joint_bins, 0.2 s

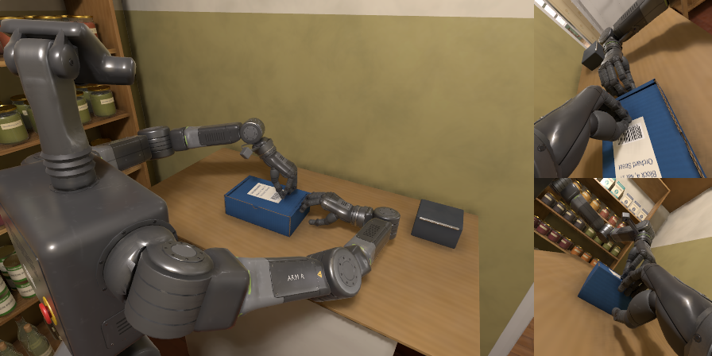R joints 64 18 -39 31 128 -98 -96, 556 -101 913, -15 75 -64, -12 63 77, 31, tips 15 23 124, 21 70 126, 4 70 125, -12 71 121, -28 72 110. L joints 84 23 -75 80 88 -63 -14, 550 -5 951, 1 0 -100, -38 93 0, 0, tips 13 -44 122, 22 -48 124, 4 -48 124, -12 -51 122, -28 -53 109. Torso joints 267. Base. Camera -101 -500 1469, 66 57 -49, 66 -75 1

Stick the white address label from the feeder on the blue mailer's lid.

128 128 128 128 128 128 128 84 128 128 128 128 128 128 128 128 128 128 128 128 128 128 128 128 127 128 127 128 128 128 0 128 125 127 128 129 128 128 129 127 128 128 128 128 128 128 128 128 128 128
